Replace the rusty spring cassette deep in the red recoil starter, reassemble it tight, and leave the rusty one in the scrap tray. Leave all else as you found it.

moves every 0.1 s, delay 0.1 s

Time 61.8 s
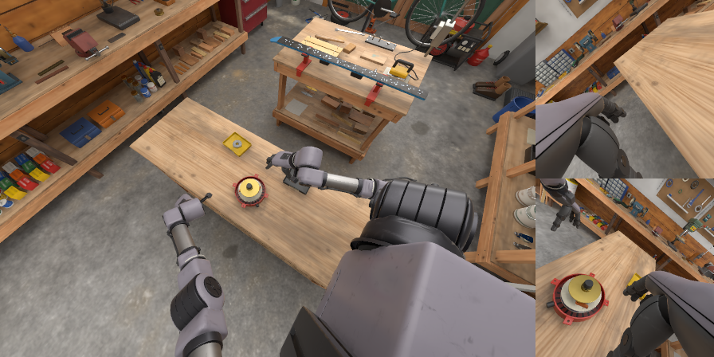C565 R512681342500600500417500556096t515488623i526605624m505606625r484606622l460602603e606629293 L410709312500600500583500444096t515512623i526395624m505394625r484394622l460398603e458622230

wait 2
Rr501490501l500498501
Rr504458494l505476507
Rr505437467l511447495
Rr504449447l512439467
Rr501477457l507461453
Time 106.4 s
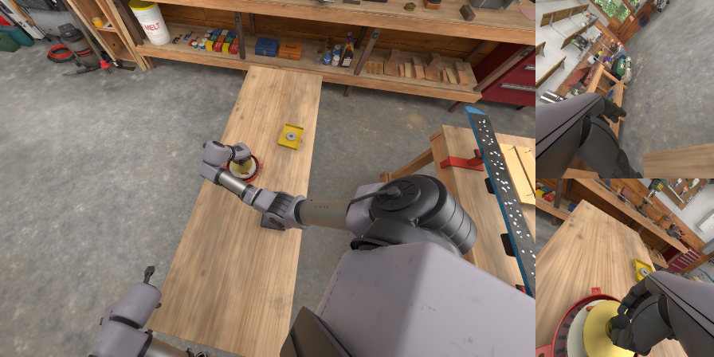C565 R470678358500600500559500581023t516528624i522565625m505566625r489540566l473537559e515634285 L400663214496597477597509521096t515512623i526395624m505394625r484394622l460398603e480647174

R502500499500438500500t500516495i499492498m500492497
R502500500500439500500i499492498m500492497r500500497
R502500500501439500500r500500497l500500498
R502500501501440500500l500500498
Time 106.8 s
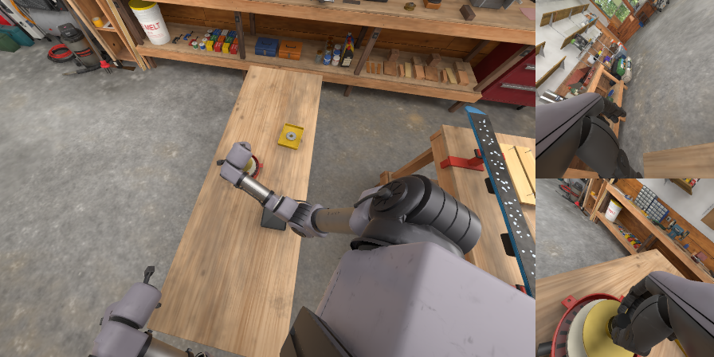C565 R470678358500600499474501597020t516529624i522564625m505565625r489540562l473537556e533644279 L400663214496597477597509521096t515512623i526395624m505394625r484394622l460398603e480647174

R502500501500440501500r500500497l500500498
R501500501499439501500r500501497l500501498
R501500501499438500500
R501500502499440500500t499516496r500501498l500501498
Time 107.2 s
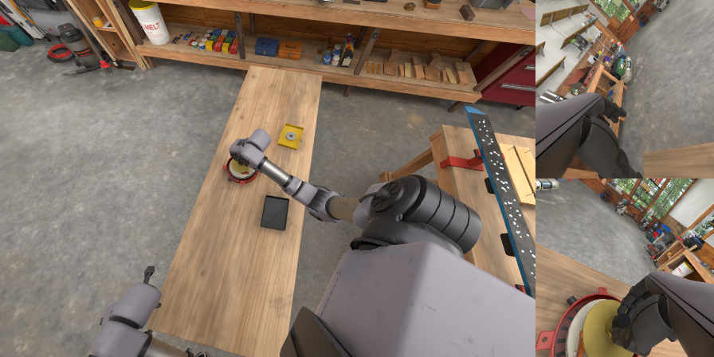C565 R470678357501600500409501540020t516529624i522564625m505565625r488541558l473538554e549644292 L400663214496597477597509521096t515512623i526395624m505394625r484394622l460398603e480647174

R501499502499440501500
R501499502499440501500
R500500503499439501500t499516495r500501499l500501499
R500499502499443501500
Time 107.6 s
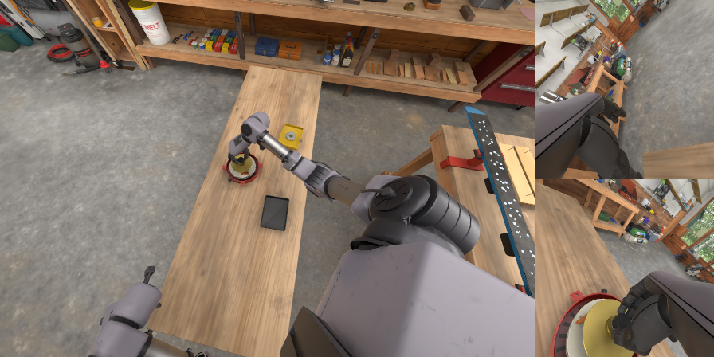C565 R470678357501600501410501455020t516529624i522564625m505565625r488541557l473539552e547635310 L400663214496597477597509521096t515512623i526395624m505394625r484394622l460398603e480647174

R500499502499453500500
R499499501499468500500
R499499500499485499500
hold
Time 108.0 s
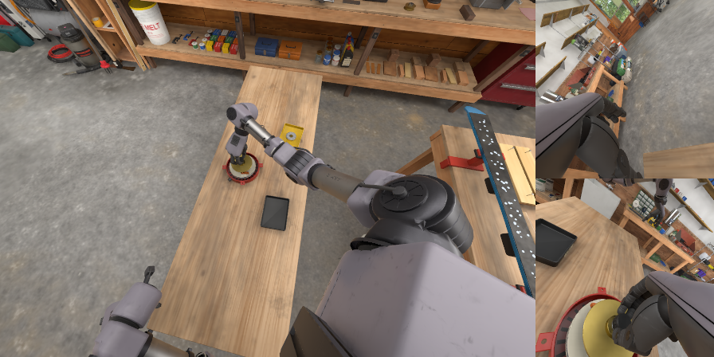C565 R471678358499600500450500413020t515529624i522564625m505565625r488542556l472540551e529624318 L400663214496597477597509521096t515512623i526395624m505394625r484394622l460398603e480647174

hold
R499500500500500500500
R499499500
R499497500
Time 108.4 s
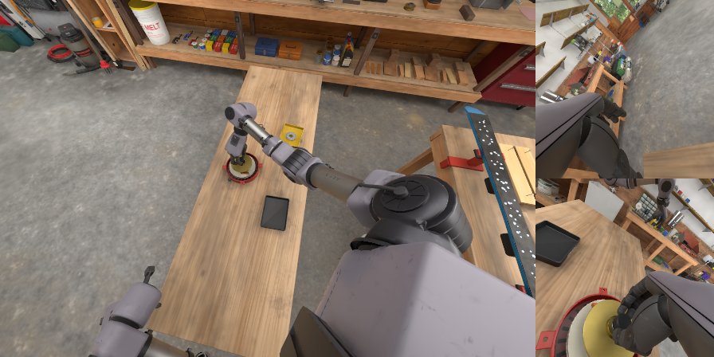C565 R471678358500600500451500413020t514529624i522564625m505566625r488542556l472540551e527623318 L400663214496597477597509521096t515512623i526395624m505394625r484394622l460398603e480647174

hold
hold
hold
Rt502515496m500491497r500501499l500501499
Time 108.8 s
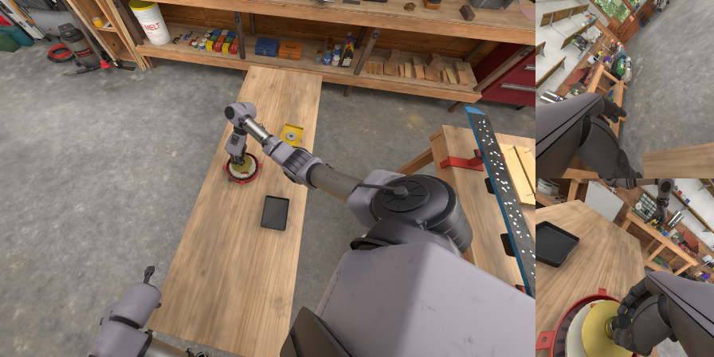C565 R470677358500600500451500413020t514529624i522563625m505566625r488542556l472540551e527623318 L400663214496597477597509521096t515512623i526395624m505394625r484394622l460398603e480647174

hold
hold
R501500500
hold
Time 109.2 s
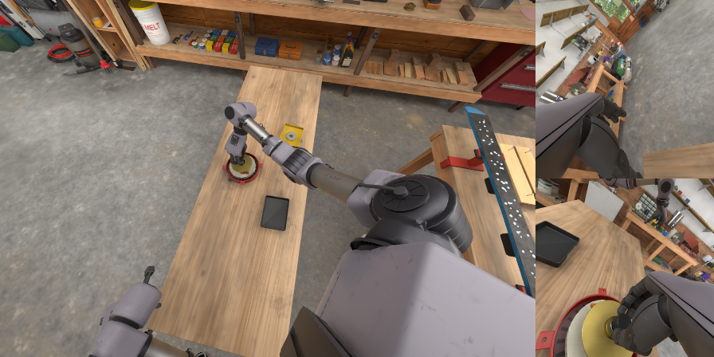C565 R470677358500600500451500413020t514529624i522563625m505565625r488543555l472540551e527623318 L400663214496597477597509521096t515512623i526395624m505394625r484394622l460398603e480647174

hold
hold
R500490500
R501482502500502500500
R508483513500511500500t503516496
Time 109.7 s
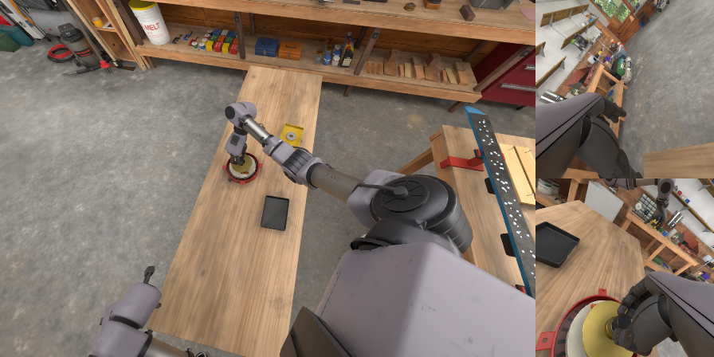C565 R471676358500600500451500413020t514529624i522563625m505565625r488543555l472540551e528623318 L400663214496597477597509521096t515512623i526395624m505394625r484394622l460398603e480647174

R516492524500522500500
R523507532500530500500
R525519537500535500500
R527526540500538501500
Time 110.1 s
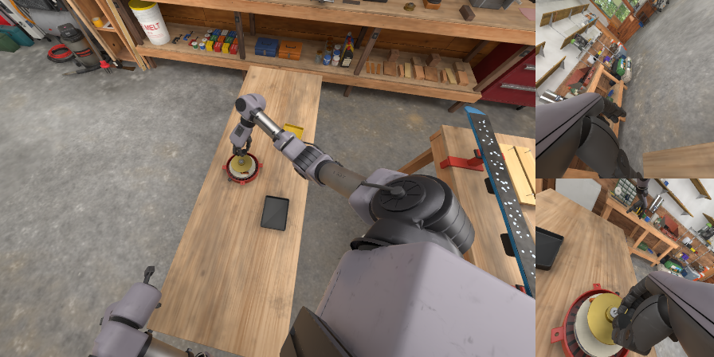C565 R476672367501600500429501430020t516529624i522564625m505565625r488543555l472540551e538624322 L400663214496597477597509521096t515512623i526395624m505394625r484394622l460398603e480647174

R527527541500538501500
R526527539500537501500
R524528536501535500500
R517533525501524500500
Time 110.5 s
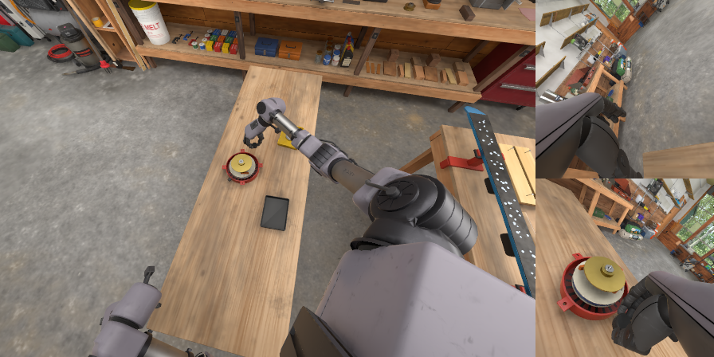C565 R487683383500600499403500477020t516529624i522564625m505565625r488543555l472540551e551624324 L400663214496597477597509521096t515512623i526395624m505394625r484394622l460398603e480647174

R508535510501510500500
R501529503
R500519500
R500508500501500500500
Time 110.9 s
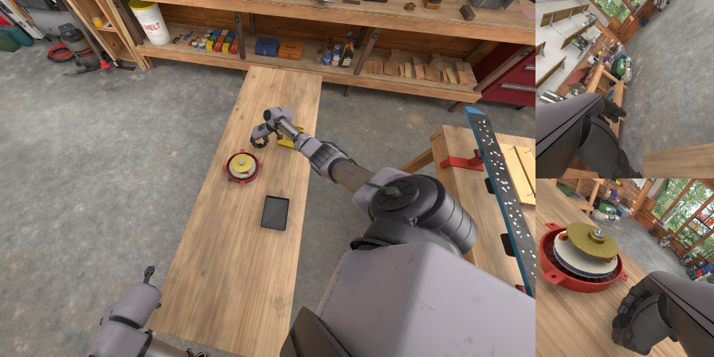C565 R492697390500600499400500499020t516529624i522564625m505565625r488543555l472540551e548624324 L400663214496597477597509521096t515512623i526395624m505394625r484394622l460398603e480647174

R500503500
Rt500516495
hold
Rt500512497i500495499m500493498
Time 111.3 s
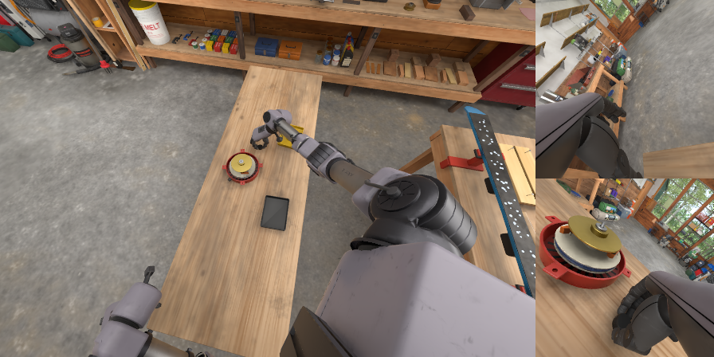C565 R492699390500600500400500499020t516529624i522564625m505565625r488543555l472540551e548624324 L400663214496597477597509521096t515512623i526395624m505394625r484394622l460398603e480647174

R500499500t501504499i500498499m500498499
Rt501500500i500501500m500500499
R500499500t501499500m500501500
R500499500i500501500
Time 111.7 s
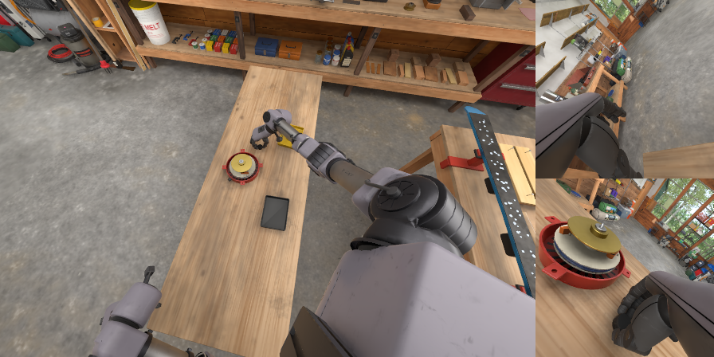C565 R492698390500600500400500499022t515528624i522564625m505566625r488543555l472540551e548624324 L400663214496597477597509521096t515512623i526395624m505394625r484394622l460398603e480647174

R500499500t500499500i500501500m500501500
R500498500t500497500i500503500m500503500
R500498500t500493500i501507500m500507500r500499503l500499502
R501497500t500494500m500505500r500497506l501498505
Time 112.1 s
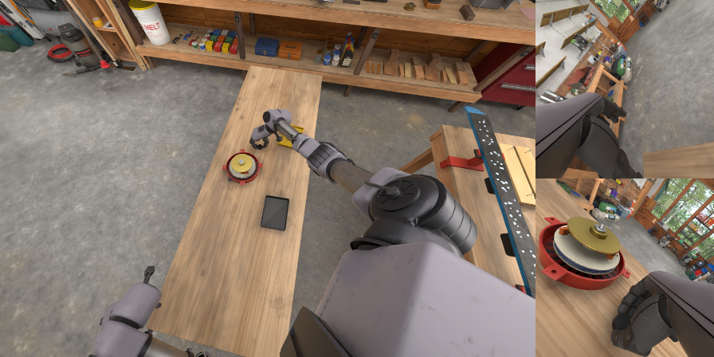C565 R492698390500600500400500499026t516526625i522566625m505568625r488543555l472540551e549624324 L400663214496597477597509521096t515512623i526395624m505394625r484394622l460398603e480647174

R500493500t500497500m500502500r500498507l501498506
R500488500i500501500r500498506l500498505
R500486501r500500505l500499504
R500487500r500500503
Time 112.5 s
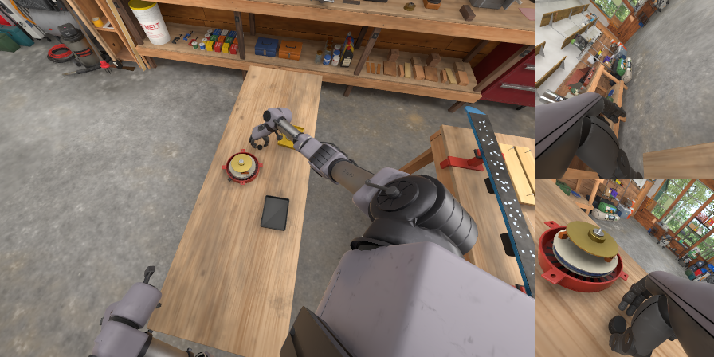C565 R492695390500600500400500499036t515521625i523572625m505572625r489540562l473538557e551624324 L400663214496597477597509521096t515512623i526395624m505394625r484394622l460398603e480647174

R500492500r500500502l500500502
hold
hold
hold
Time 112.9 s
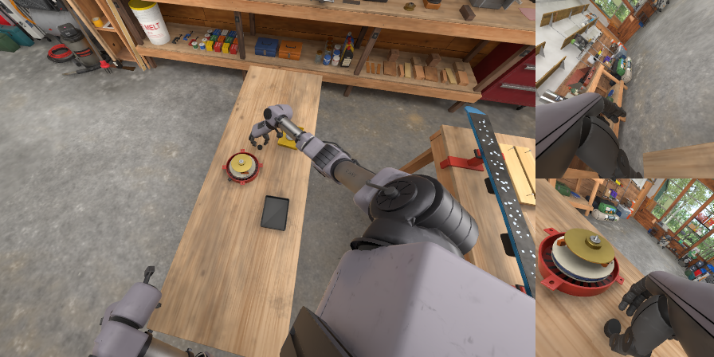C565 R492691390500600500400500499036t516521625i523572625m505572625r489540566l473537559e553624324 L400663214496597477597509521096t515512623i526395624m505394625r484394622l460398603e480647174

Rt499499500i500502501
Rt499492501i501510502m500491495
Rt499480501i502521502m500475477
Rt500472499i503527499m500474462
Rt500475497i502522497m500484461
Rm500495476
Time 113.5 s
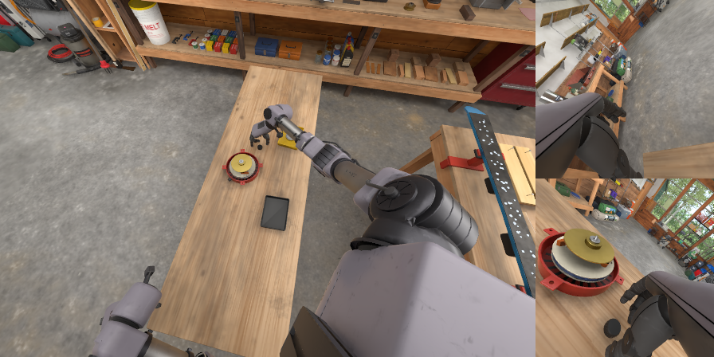C565 R492691390500600500400500499052t514503626i525593628m505549603r489540566l473537559e553624324 L400663214496597477597509521096t515512623i526395624m505394625r484394622l460398603e480647174

Rm500498489
Rm500499494
Rt501499500m500500495
hold
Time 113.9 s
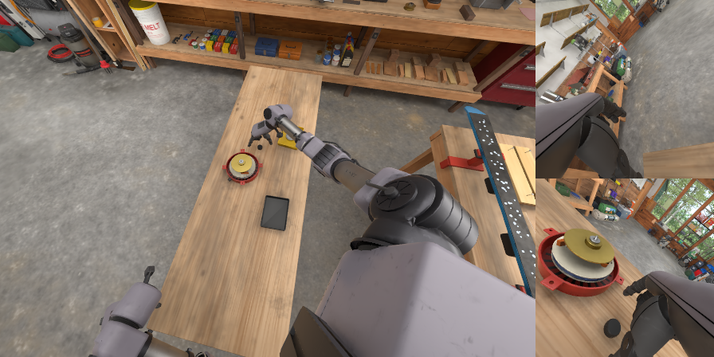C565 R492691390500600500400500499070t514489623i526605625m505543577r489540566l473537559e553624324 L400663214496597477597509521096t515512623i526395624m505394625r484394622l460398603e480647174

hold
hold
hold
R500492499t500509502i500497501
R498482497t500512501i500493501
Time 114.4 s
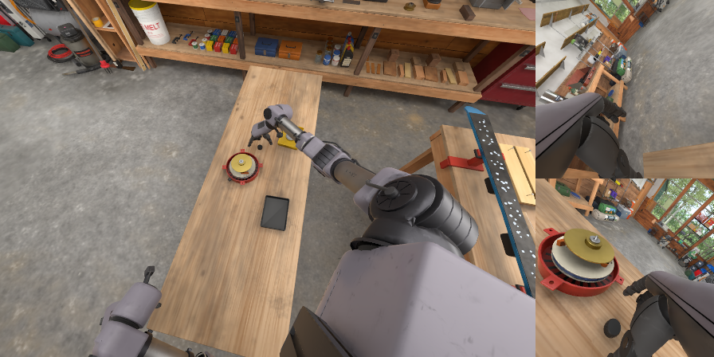C565 R492691390500600500400500499071t515488623i526605625m505544574r489540566l473537559e553624324 L400663214496597477597509521096t515512623i526395624m505394625r484394622l460398603e480647174

R495471492500498500500t500514501i499490501
R490466485500496500500t500512495i499490500
R483470475500493500500t500511490i499490498
R477478466500491500500t500511486i499490493
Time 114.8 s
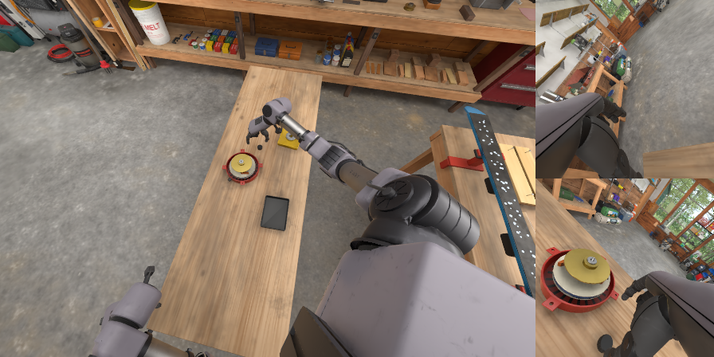C565 R489678385500600500400500495047t516506622i525593626m505544574r489540566l473537560e558625323 L400663214496597477597509521096t515512623i526395624m505394625r484394622l460398603e480647174

R474488460499489500500t500510488i499490489
R472494458499489500500t500504493i500491486
R473497460499489500500t500504497i500491490
R475498463499490500500t500504499i500497498
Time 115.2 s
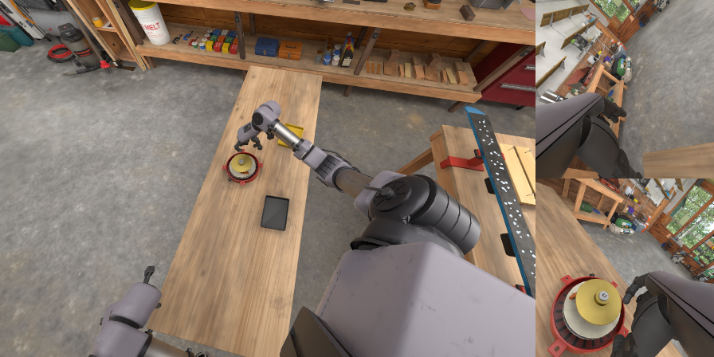C565 R477673369500600500402500480030t516516609i524578612m505544574r489540566l473537560e556630318 L400663214496597477597509521096t515512623i526395624m505394625r484394622l460398603e480647174

R481501472500492500500t500502500i500500499
R488505483500495500500i500499499
R495505493t500504499i500494497m500500499r500500499l500500499
Rt500499500i500501500m500499500r500500501l500501500
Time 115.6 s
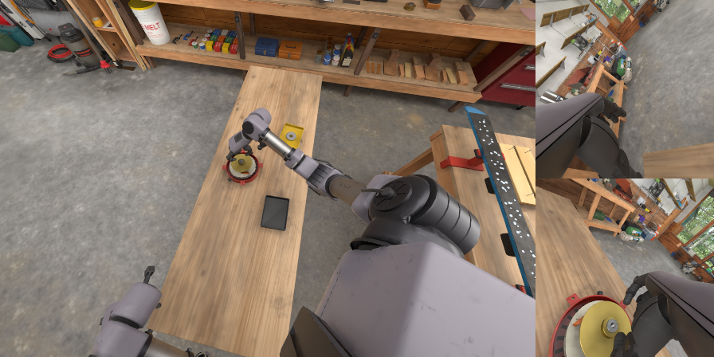C565 R470674358500600500405500470026t516519608i524576610m505544574r489540566l473537559e549634311 L400663214496597477597509521096t515512623i526395624m505394625r484394622l460398603e480647174

R500500500t500501500i500499500m500500501r500500501l500500501
Rt500498501i500501501m500500501r500500501l500500501
R500501500
R499509502
R498518504
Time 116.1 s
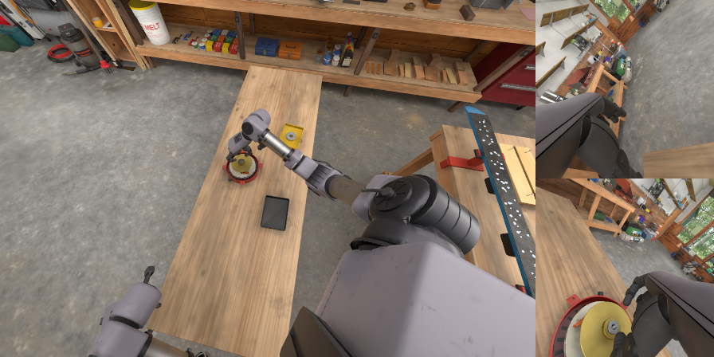C565 R470675358500600500405500470025t516519609i523574610m505544575r489540567l473538560e548634311 L400663214496597477597509521096t515512623i526395624m505394625r484394622l460398603e480647174

R498523503
R499524501
R500519499
R500512499
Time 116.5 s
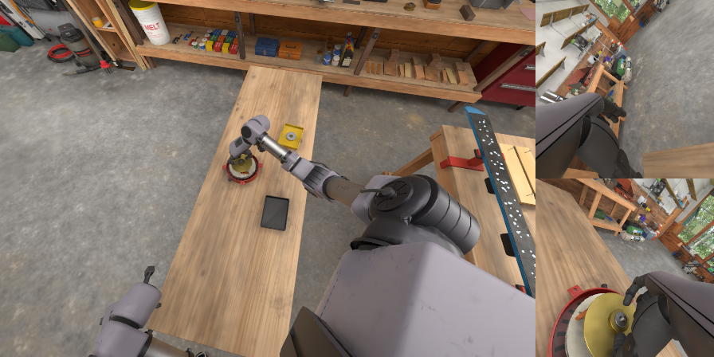C565 R470685359500600500405500470025t516519609i523574610m505544575r489540567l473538560e546635310 L400663214496597477597509521096t515512623i526395624m505394625r484394622l460398603e480647174

R500506500
hold
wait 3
R501501500
hold
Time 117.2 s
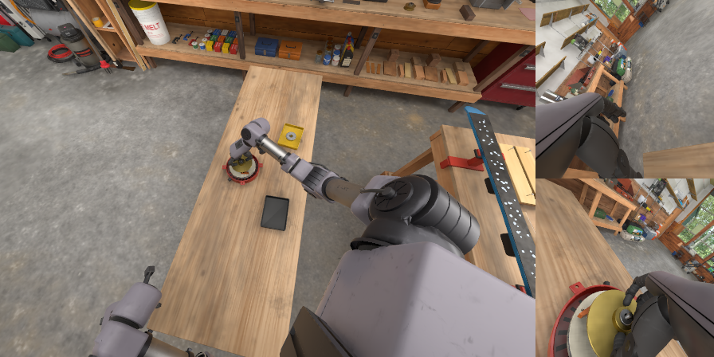C565 R470687359500600500405500470025t516519609i523574610m505544575r489540567l473538560e545635309 L400663214496597477597509521096t515512623i526395624m505394625r484394622l460398603e480647174

R500501500
R500502500
Ri500501500
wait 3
R500501500t499499500
Rt500504500i500497500
Rt500506500i500493500
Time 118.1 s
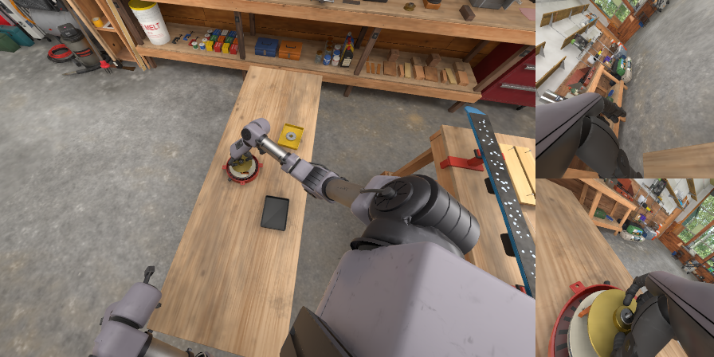C565 R470687359500600500405500470025t516519608i523574609m505544575r489540567l473538560e545635309 L400663214496597477597509521096t515512623i526395624m505394625r484394622l460398603e480647174

Ri499490500
Ri500495500
Rt500498500i500501500
Rt500502499i500498499m500500498r500500498l500500499
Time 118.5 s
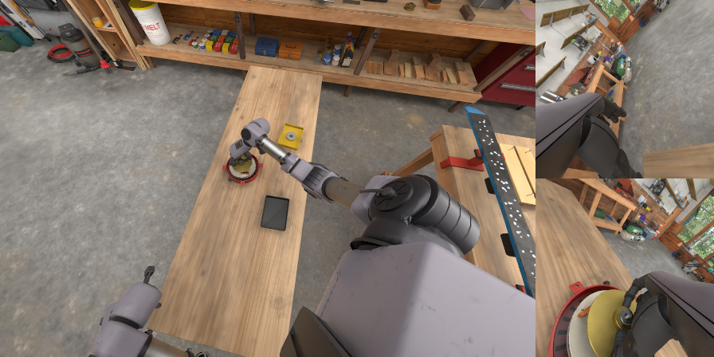C565 R470687359500600500405500470018t516523609i523568610m505544575r489540567l473538560e545635309 L400663214496597477597509521096t515512623i526395624m505394625r484394622l460398603e480647174

Rt500506498i499493497m500500497r500500497l500500497
Rt500508497i499490496m500500497r500500497
Rt501507498m500500497r500500497l500500497
Rt501509498i499490497m500500497r500500497l500500498
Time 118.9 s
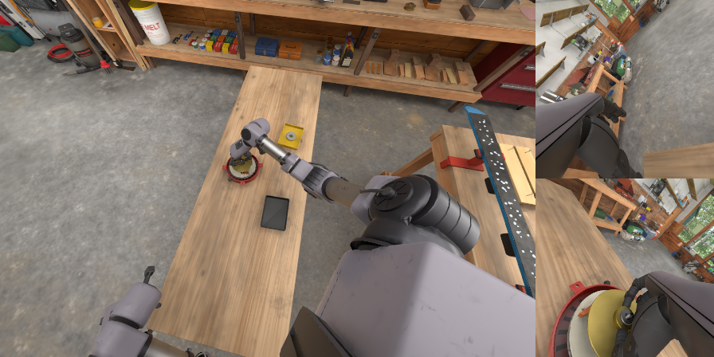C565 R470687359500600500405500470016t515524608i523567609m505544572r489540564l473538558e545635309 L400663214496597477597509521096t515512623i526395624m505394625r484394622l460398603e480647174

Rm500500497r500500497l500500498
Rm500500497r500500497l500500498
Ri499490496m500500497r500501497l500500498
R500495500
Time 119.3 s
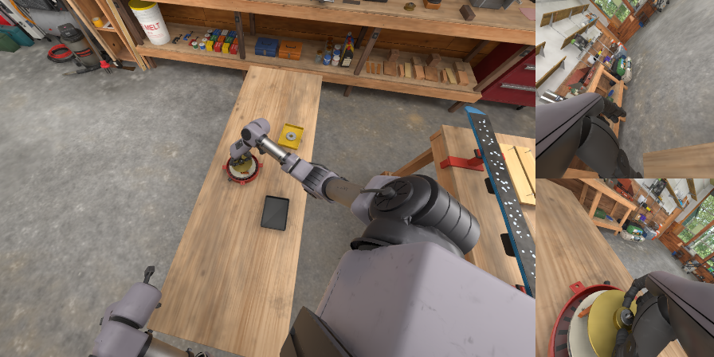C565 R470687359500600500405500470016t515524608i523567609m505544568r489540560l473538555e545635309 L400663214496597477597509521096t515512623i526395624m505394625r484394622l460398603e480647174

R500487500t502509497m500500497r500501498l500501498
R503474499
R507464497t502506498i499493497m500500497r500501498l500501498
R519472491t502504499i500494498m500501498
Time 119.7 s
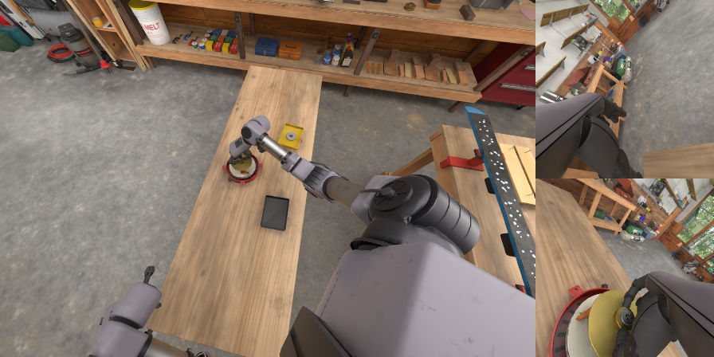C565 R470682359500600500405500470016t515525608i523567610m505544565r488541557l473538553e547635310 L400663214496597477597509521096t515512623i526395624m505394625r484394622l460398603e480647174

R532494484t502506498i500493497r500501499l500501499
R542515478i499492497r500501499
R545521476t501508497i499491496l500501499
R544521477t501509497i499490495
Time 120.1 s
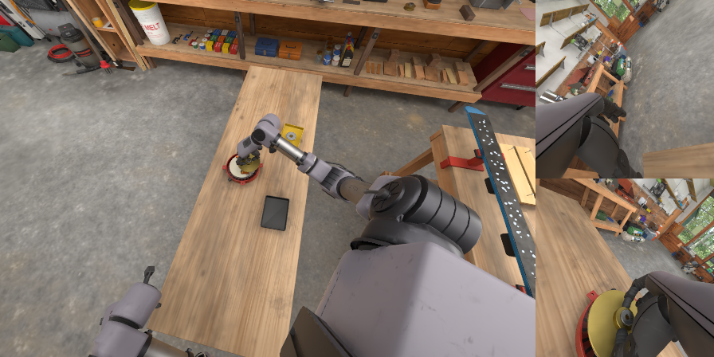C565 R482678352500600500405501470017t516524608i523567610m505545563r488543556l472539551e564636309 L400663214496597477597509521096t515512623i526395624m505394625r484394622l460398603e480647174

R543521478
R543523477
R543525477i499490496
R534528482
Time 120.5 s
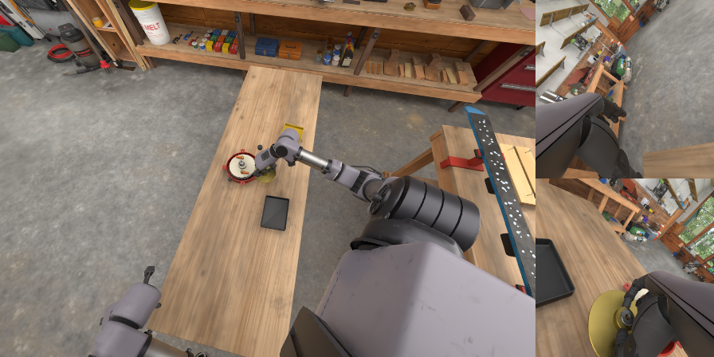C565 R501687343500600500405500470016t515524608i523567609m505545563r488543555l472540551e588632305 L400663214496597477597509521096t515512623i526395624m505394625r484394622l460398603e480647174

R519533491
R506532496
R500522499
R501512500
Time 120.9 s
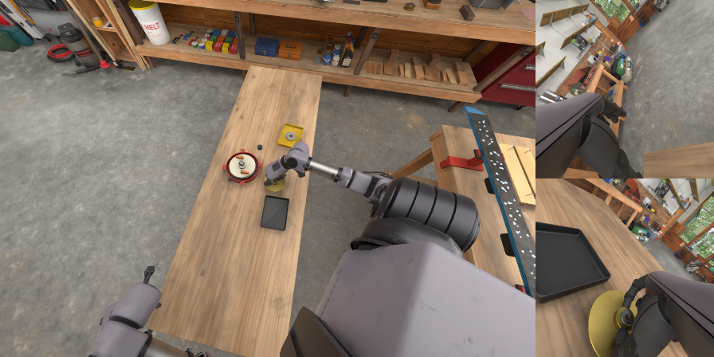C565 R510700337500600500405500470016t515524608i523567610m505545563r488543555l472540551e594632299 L400663214496597477597509521096t515512623i526395624m505394625r484394622l460398603e480647174

hold
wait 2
Rt501505499i499495498
R500500500t501500500i500499500
R500499500t500499500i500501500
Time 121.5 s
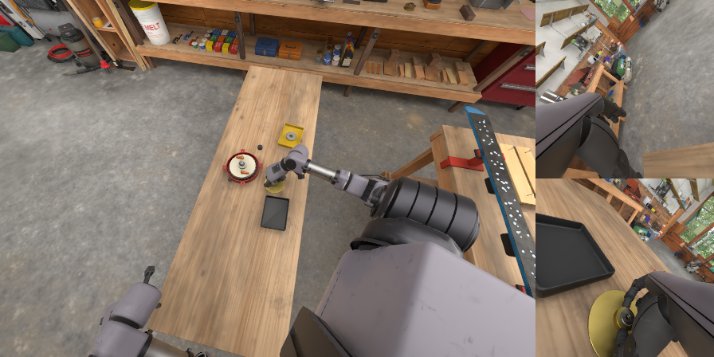C565 R510703337500600500405500470017t515524608i523567609m505545563r488543555l472540551e593634298 L400663214496597477597509521096t515512623i526395624m505394625r484394622l460398603e480647174

R500499500t500499500
R500498500t500499500i500501500
R500496500t500498500
R500489500t500495500i501505500m500500501r500500501
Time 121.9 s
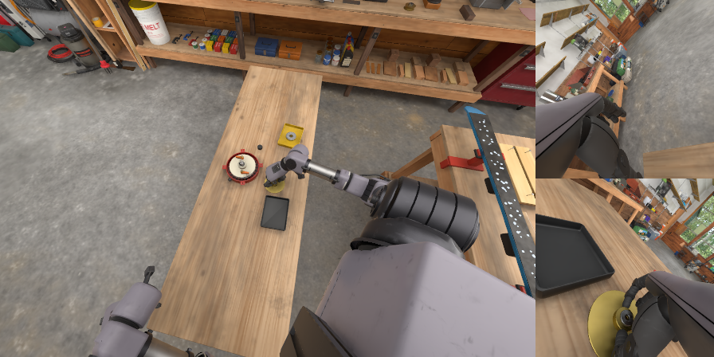C565 R510702337500600500405500470019t515523609i523569610m505545563r488543555l472540551e593633298 L400663214496597477597509521096t515512623i526395624m505394625r484394622l460398603e480647174

R500481500t500495500i500506500m500499505r500498505l500499504
R500477501t500497500m500500506r500497506l500499505
R500478501i500502500m500500506r500497507l500499505
R500486500t501501500m500500506r500499506l500499504
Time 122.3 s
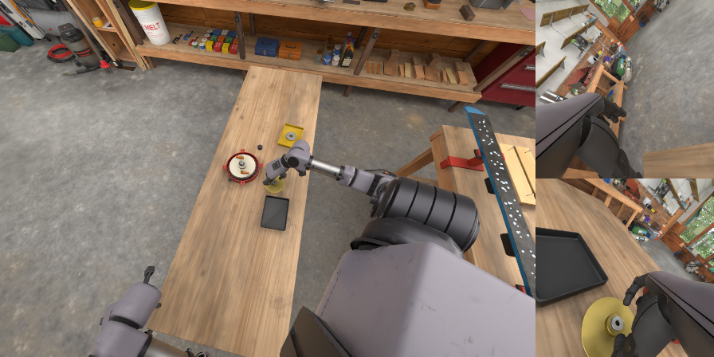C565 R510694338500600500405500470027t515518609i523575610m505544568r489540561l473539555e596630301 L400663214496597477597509521096t515512623i526395624m505394625r484394622l460398603e480647174

Rm500499505l500499504
hold
Rm500500502
hold
Rt500498504i500503505m500500505
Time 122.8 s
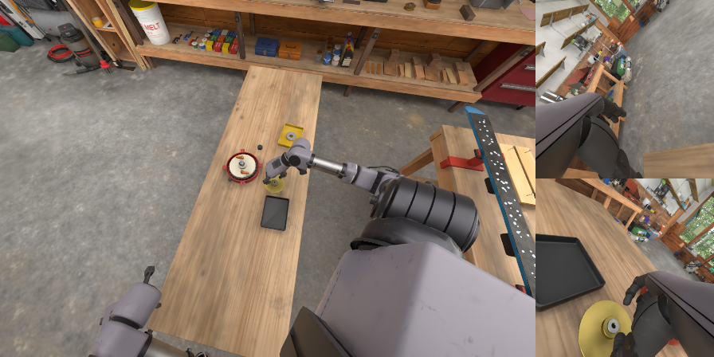C565 R510692337500600500405500470025t516519609i523575610m505543574r489540565l473538559e598628303 L400663214496597477597509521096t515512623i526395624m505394625r484394622l460398603e480647174

Rt499491511i501513513m500504522
Rt499479515i502524515m500526543
Rt500475510i502522508m500552544
Rt501479503i501516500m500556527
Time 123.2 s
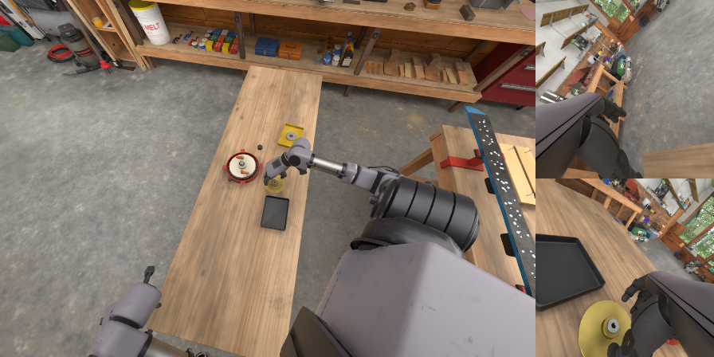C565 R510692337500600500405500470056t514504623i525596626m505556609r489540565l473538559e598628303 L400663214496597477597509521096t515512623i526395624m505394625r484394622l460398603e480647174

Rm500536507
Rt500495499m500517500
Ri500501500
hold
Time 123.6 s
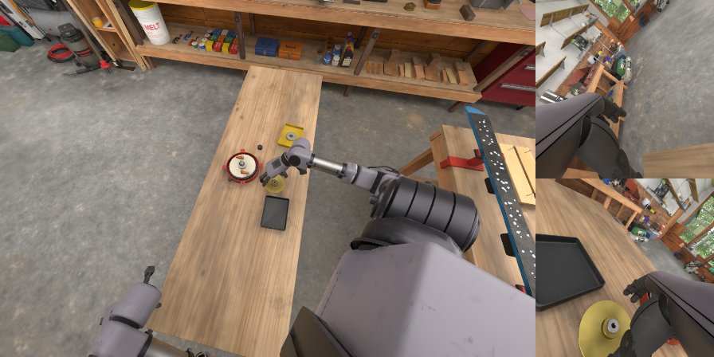C565 R510692337500600500405500470096t515488623i526606624m505604625r489540565l473538559e598628303 L400663214496597477597509521096t515512623i526395624m505394625r484394622l460398603e480647174

hold
Rm500501500
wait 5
R499489500t500509502i499493501m500497500
R497478502t500512502i499490501m500493500
R489467507t500514501i499488501m500490500
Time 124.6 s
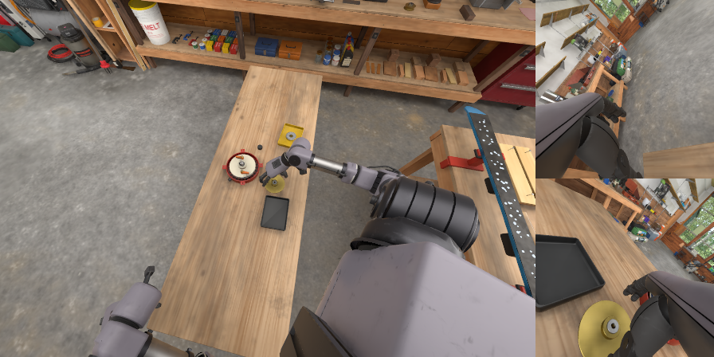C565 R510691337500600500405500470096t515489623i526604625m505606625r489540566l473538559e599627304 L400663214496597477597509521096t515512623i526395624m505394625r484394622l460398603e480647174

R478464512t500512500i499489500m500489500
R465470518t500510500i499489500m500489500
R456481522t500507500i499489500m500489500
R451490524t500507500i500495500m500489500
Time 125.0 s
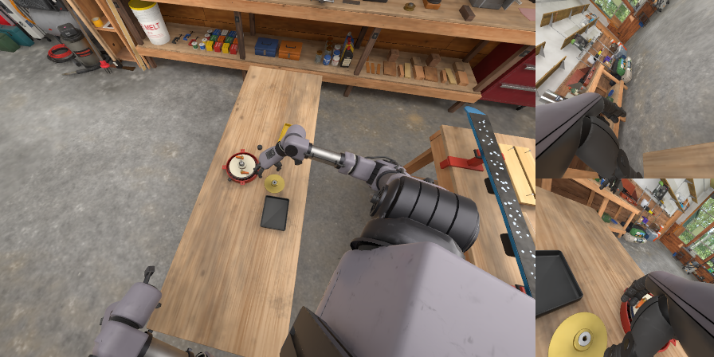C565 R502677343500600500405500470070t515506624i524588625m505593625r489540566l473538559e593626310 L400663214496597477597509521096t515512623i526395624m505394625r484394622l460398603e480647174

R450494525i500495500m500495500
R451496525m500495500
R455497523t500502500m500499500
R465501517t500508499i500496499m500495499r500500498l500500499
